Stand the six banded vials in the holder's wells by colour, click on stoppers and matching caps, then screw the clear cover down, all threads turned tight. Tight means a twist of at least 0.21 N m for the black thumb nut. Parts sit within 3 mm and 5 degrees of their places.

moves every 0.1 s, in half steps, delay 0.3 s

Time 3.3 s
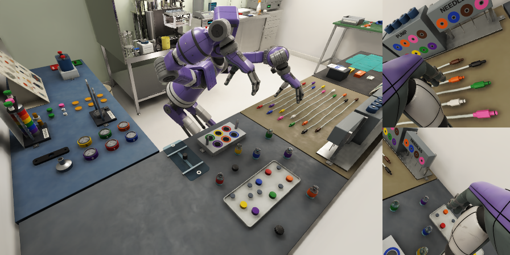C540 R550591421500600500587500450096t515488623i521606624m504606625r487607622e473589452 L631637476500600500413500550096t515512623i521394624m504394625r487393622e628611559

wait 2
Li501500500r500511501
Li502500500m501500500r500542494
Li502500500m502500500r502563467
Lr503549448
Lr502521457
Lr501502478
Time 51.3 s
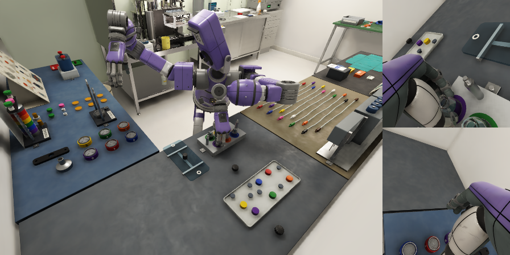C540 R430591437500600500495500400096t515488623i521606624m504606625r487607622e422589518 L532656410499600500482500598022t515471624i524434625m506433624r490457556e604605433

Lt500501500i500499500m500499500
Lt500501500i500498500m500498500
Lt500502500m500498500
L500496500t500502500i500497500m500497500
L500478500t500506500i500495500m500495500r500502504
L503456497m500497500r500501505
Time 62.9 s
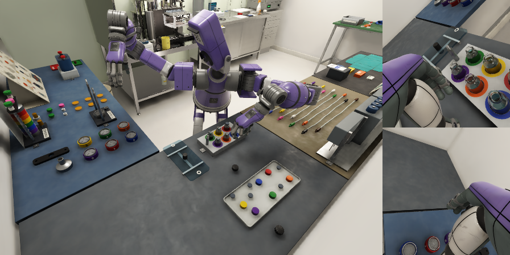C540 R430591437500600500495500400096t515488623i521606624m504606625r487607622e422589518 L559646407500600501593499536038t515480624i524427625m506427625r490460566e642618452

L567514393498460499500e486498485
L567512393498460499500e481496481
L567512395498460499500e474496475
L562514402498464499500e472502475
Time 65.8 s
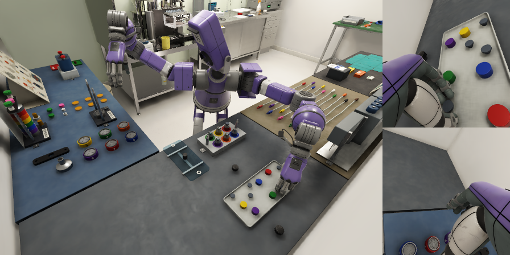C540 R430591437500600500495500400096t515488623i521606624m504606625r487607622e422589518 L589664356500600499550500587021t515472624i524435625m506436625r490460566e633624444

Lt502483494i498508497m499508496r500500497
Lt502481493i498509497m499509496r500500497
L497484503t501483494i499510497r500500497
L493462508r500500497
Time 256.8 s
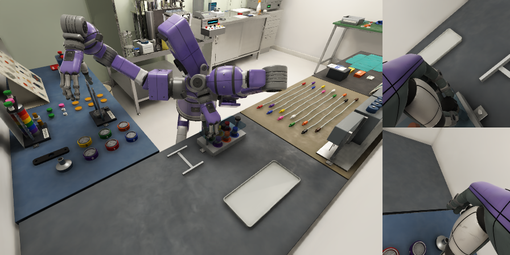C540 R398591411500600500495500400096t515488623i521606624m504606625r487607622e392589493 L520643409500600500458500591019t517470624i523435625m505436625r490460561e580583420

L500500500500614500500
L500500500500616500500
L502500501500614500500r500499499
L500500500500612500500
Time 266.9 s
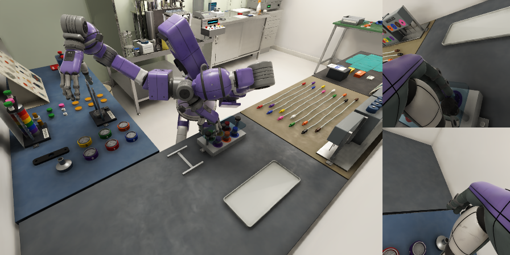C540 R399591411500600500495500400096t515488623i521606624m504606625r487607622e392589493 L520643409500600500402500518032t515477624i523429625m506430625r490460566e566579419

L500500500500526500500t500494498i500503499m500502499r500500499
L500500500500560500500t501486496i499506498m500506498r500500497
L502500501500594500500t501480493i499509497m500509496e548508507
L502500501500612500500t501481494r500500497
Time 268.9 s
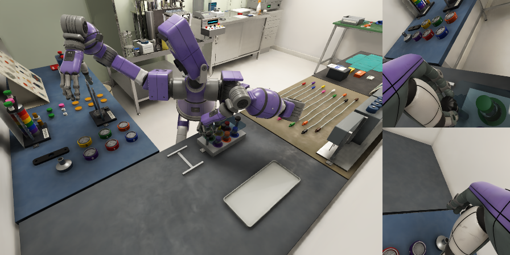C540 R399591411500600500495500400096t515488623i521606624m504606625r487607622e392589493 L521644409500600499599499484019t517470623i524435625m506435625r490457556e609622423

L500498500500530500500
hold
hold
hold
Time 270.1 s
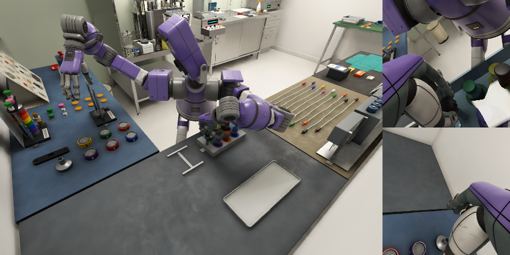C540 R399591411500600500495500400096t515488623i521606624m504606625r487607622e392589493 L521644409500600500561500421019t516470623i524436625m506435625r490457556e595624411

L500498500500422500500t500501500i500498500m500498500e560486544
L500500500500400500500t500502500i500498500m500498500
L502500501500390500500i500498500m500498500
L502500501500390500500t500502500m500497500r500501502e555472557
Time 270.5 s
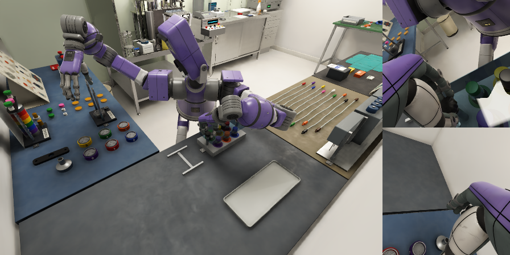C540 R398592411500600500495500400096t515488623i521606624m504606625r487607622e392589493 L521643409500600500574500433024t515473624i524434625m506434625r490457556e599624414

L499500502499388502500t500502500i500498500r500501505
L499500502499390502500t500502500r500501505
L499500502501390503500r500501506
L500500500501388503500t500501500i500499500r500501505e473444492
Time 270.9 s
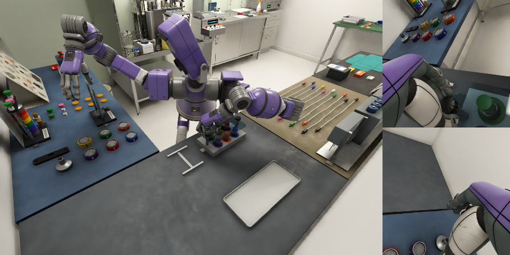C540 R399591411500600500495500400096t515488623i521606624m504606625r487607622e392589493 L521643409501600500600499502028t515475624i524431625m506431625r490457556e611619425

L498500499500386500500r500501504
L498498499500386500500e416438448
L498498499500388500500
L498500499500388500500r500500501e392432456
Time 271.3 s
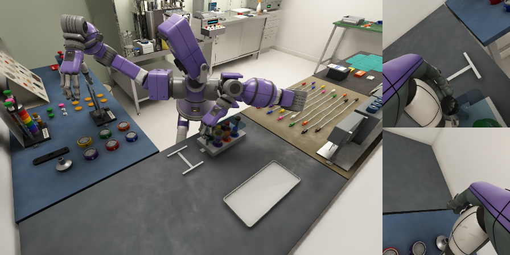C540 R399591411500600500495500400096t515488623i521606624m504606625r487607622e392589493 L521644409500600500560500580032t515476624i524430625m506430625r490459564e609606426

L498500499501388498500e389424473
L497500501501386498500
L499500502501388498500
L500500500501388498500e418464493
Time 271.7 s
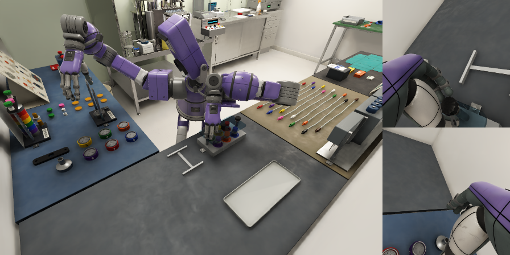C540 R399591411500600500495500400096t515488623i521606624m504606625r487607622e392589493 L521643409499600500494500600032t515476624i524429625m506430625r490460566e594596419

L500500500500390500500e434464504
L500500500500394500500e443454520
L498500499500432500500
hold
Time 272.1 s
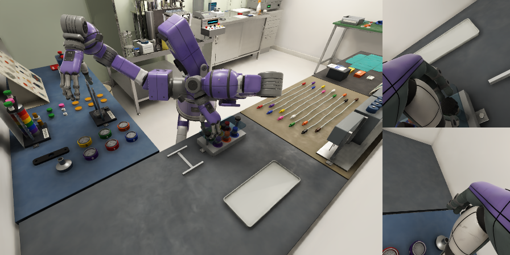C540 R399591411500600500495500400096t515488623i521606624m504606625r487607622e392589493 L520643409500600500423500564032t515476624i524429625m506430625r490460566e574586416

hold
hold
hold
L500500500500500500500
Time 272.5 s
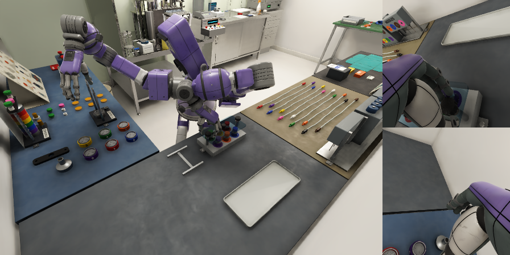C540 R398591411500600500495500400096t515488623i521606624m504606625r487607622e392589493 L520643409500600500402500518032t515476624i524429625m506430625r490460566e566580418

Lt500496500i500504500m500505500
L501502503500502500500
Li500504500m500505500
L500500500500504500500t500502500i500504500m500504500
L500500500500508500500i500504500
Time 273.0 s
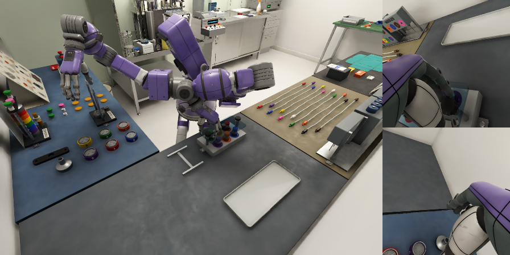C540 R399591411500600500495500400096t515488623i521606624m504606625r487607622e392589493 L520643409500600500402500519028t515475624i524431625m506432625r490460566e566580418

L500500500500516500500t500496499i499501500m500502499
L500500500500540500500t501488498i499503499m500504498r500500497e513498504
L500500500500578500500t501481495i499507497m500507496
L500500500500604500500t501482495i499508497m500508496r500500497
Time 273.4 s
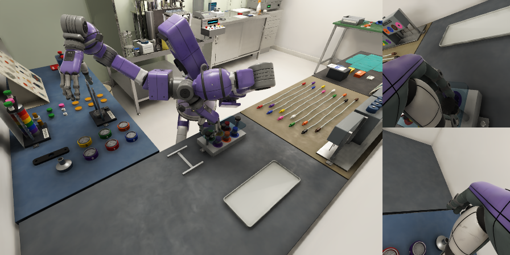C540 R399591411500600500495500400096t515488623i521606624m504606625r487607622e392589493 L521644409500600500403500523024t515475624i524435625m506436626r490460566e567580418

L500500500500614500500i499509497m500509496r500500497e577524508
L500500500500614500500t501483495r500500497
L500500500500616500500r500500497e606570504
L500500500500614500500r500500497
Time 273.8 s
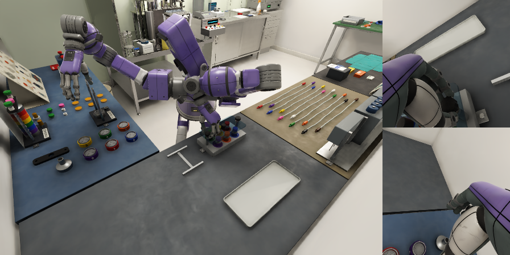C540 R399591411500600500495500400096t515488623i521606624m504606625r487607622e392589493 L520644409500600500432500573020t516471624i524435625m506437624r490460563e574582419

L500500500500616500500e608606517
L500500500500616500500t500483495r500499498
L500500500500614500500
L500500500500616500500
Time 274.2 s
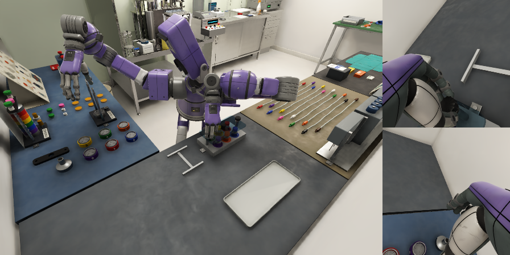C540 R399591411500600500495500400096t515488623i521606624m504606625r487607622e392589493 L521644409500600500508500600020t516471624i524435625m506437624r490460559e595594421

L502500501500616500500r500499498
L502500501500616500500
L500500500500618500500e490536480
L499500502500616500500
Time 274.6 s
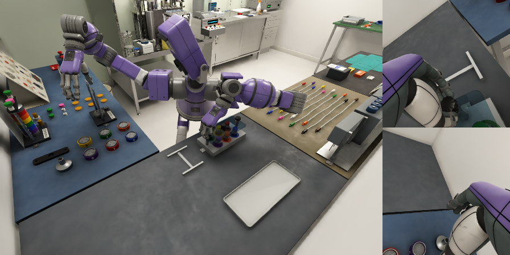C540 R399591411500600500495500400096t515488623i521606624m504606625r487607622e392589493 L521644409500600501579499562019t516471624i524435625m506437624r490459557e612613427

L499500502500616500500
L500500500500614500500
L499500502500614500500e422510440
L501500503500592500500e438494457
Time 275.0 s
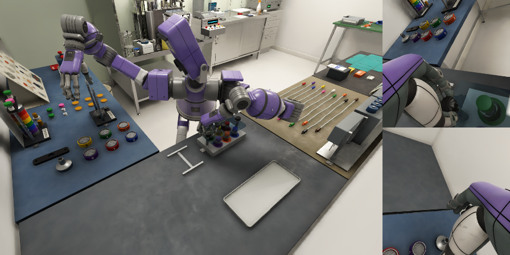C540 R399591411500600500495500400096t515488623i521606624m504606625r487607622e392589493 L521644409500600500598500482019t515470624i524435625m506436625r490458556e610622424

L501500503500548500500
hold
hold
hold
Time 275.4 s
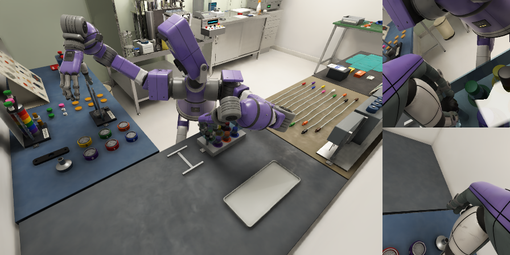C540 R398592411500600500495500400096t515488623i521606624m504606625r487607622e392589493 L520644409500600501564501423019t516471624i524436625m506437624r490458556e596625412

L502500501t499491498i499504499m500504499
L502502501498494499500t499500500i500501500m500501500
L502502501498476499500t500501500i500499500m500499500
L502502501499450497500t500501500i500498500m500498500
L502502501499416497500t500501500i500498500m500498500e561488544
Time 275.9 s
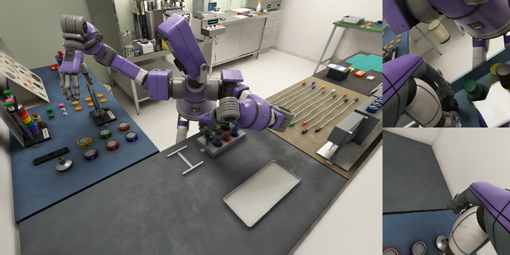C540 R398591411500600500495500400096t515488623i521606624m504606625r487607622e392589493 L520644409500600501562501422020t517471624i524435625m505437625r490458556e595624412

L502502501500392500500t500502500i500497500m500498500
L502500501499378502500t501503500m500498500e575474570
L500500500497376501500i500499500m500498499
L499500502497380501500t500501500
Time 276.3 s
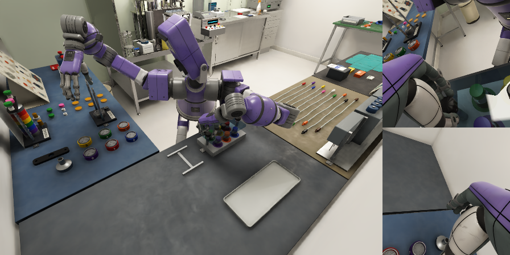C540 R399592411500600500495500400096t515488623i521606624m504606625r487607622e392589493 L521644409501600500590499456025t516473624i524433625m505434625r490458556e602623416

L499500502499386502500m500499500r500501502
L498498499499388502500t499501500i500499500m500498501r500501505e487444502
L498498499499386502500t499501500m501498501r500501505
L497498501500384500500t499501500i500498500r500501506
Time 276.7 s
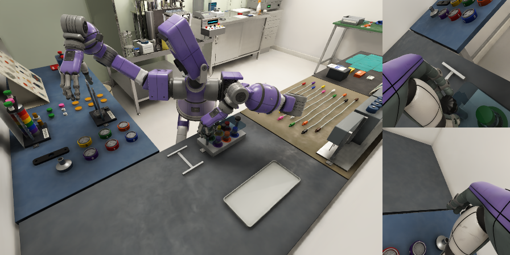C540 R399591411500600500495500400096t515488623i521606624m504606625r487607622e392589493 L521644409501600500592499540029t517476624i524431625m505432624r490458556e614617428

L497500501500380500500r500501505
L498500499498376499500r500500504e387416452
L498500499498378499500
L500498500499408497500r500500501
